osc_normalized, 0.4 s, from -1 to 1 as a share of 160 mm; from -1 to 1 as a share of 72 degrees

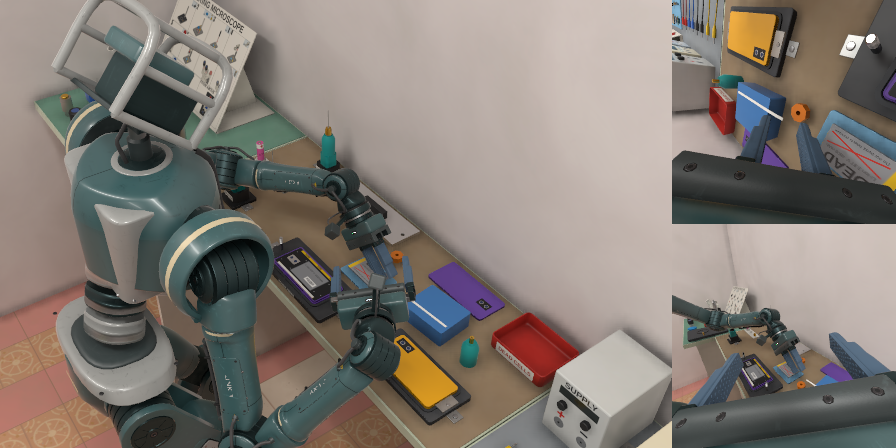R 300 -290 275, 58 81 -7, 81 -56 20, 110. L 454 -145 72, 6 -70 -71, -6 71 -70, 34. Base. Camera -321 -1067 1203, 44 63 -64, 82 -57 0

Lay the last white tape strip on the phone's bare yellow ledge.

[0.000, 0.000, 0.000, 0.000, 0.000, 0.000, -1.00, 0.022, -0.046, -0.025, 0.002, 0.003, 0.004, 0.37, 0.000, 0.000, 0.000]
